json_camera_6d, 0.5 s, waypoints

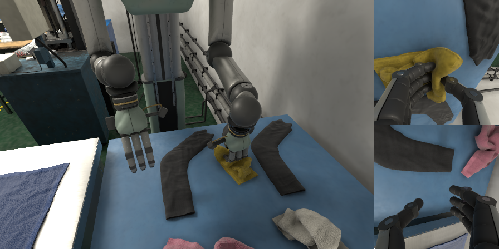R -127 94 524, 15 94 30, 32 24 -91, 50, tips 0 -35 145, 23 32 146, 0 33 147, -23 33 146. L 151 92 671, 3 54 84, -34 -79 51, 11, tips 0 14 144, 23 -11 145, 0 -15 146, -23 -13 146. Base. Camera 1378, -2 -78 -62
{"right": {"position": [-0.127, 0.094, 0.524], "rotation": [0.934, -0.239, 0.267, 0.323, 0.242, -0.915], "gripper": 0.050, "thumb": [0.000, -0.035, 0.145], "index": [0.023, 0.032, 0.146], "middle": [0.000, 0.033, 0.147], "ring": [-0.023, 0.033, 0.146]}, "left": {"position": [0.151, 0.092, 0.671], "rotation": [-0.940, 0.304, -0.156, -0.340, -0.787, 0.514], "gripper": 0.011, "thumb": [0.000, 0.014, 0.144], "index": [0.023, -0.011, 0.145], "middle": [0.000, -0.015, 0.146], "ring": [-0.023, -0.013, 0.146]}, "base": [0.000, 0.000, 0.000]}

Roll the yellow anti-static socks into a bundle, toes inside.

{"right": {"position": [-0.127, 0.094, 0.524], "rotation": [0.934, -0.239, 0.267, 0.323, 0.242, -0.915], "gripper": 0.050, "thumb": [0.000, -0.035, 0.145], "index": [0.023, 0.033, 0.146], "middle": [0.000, 0.033, 0.146], "ring": [-0.023, 0.033, 0.146]}, "left": {"position": [0.153, 0.103, 0.668], "rotation": [-0.915, 0.397, -0.079, -0.402, -0.871, 0.283], "gripper": 0.000, "thumb": [0.000, 0.008, 0.143], "index": [0.023, -0.010, 0.145], "middle": [0.000, -0.009, 0.145], "ring": [-0.023, -0.011, 0.146]}, "base": [0.000, 0.000, 0.000]}
